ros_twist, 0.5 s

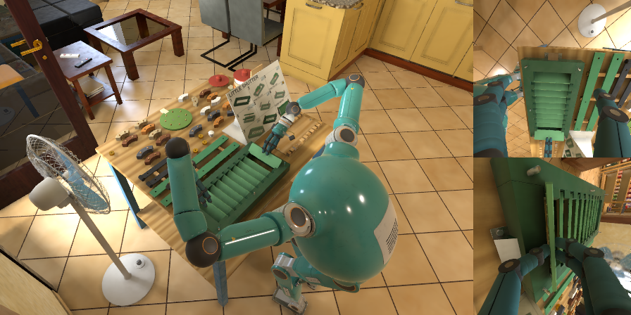R 389 -149 74, 11 75 -65, 6 65 76, 2, tips 0 -10 145, 12 10 146, -12 10 147. L 437 315 244, -2 -10 -99, 99 -11 -1, 126, tips 0 75 145, 12 -74 147, -12 -74 147. Base. Camera -60 744 1122, 39 -55 -74, -82 -57 0

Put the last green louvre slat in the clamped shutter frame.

right_twist: {linear: {x: -0.003, y: -0.018, z: 0.017}, angular: {x: 0.00, y: 0.00, z: 0.00}}
right_gripper: {position: 0.011}
right_thumb: {thumb_x: 0.000, thumb_y: -0.020, thumb_z: 0.007}
right_index: {index_x: 0.000, index_y: 0.021, index_z: 0.006}
right_middle: {middle_x: 0.000, middle_y: 0.021, middle_z: 0.006}
left_twist: {linear: {x: 0.000, y: 0.000, z: 0.000}, angular: {x: 0.00, y: 0.00, z: 0.00}}
left_gripper: {position: 0.126}
left_thumb: {thumb_x: 0.000, thumb_y: 0.000, thumb_z: 0.000}
left_index: {index_x: 0.000, index_y: 0.000, index_z: 0.000}
left_middle: {middle_x: 0.000, middle_y: 0.000, middle_z: 0.000}
cmd_vel: {linear: {x: 0.000, y: 0.000}, angular: {z: 0.000}}
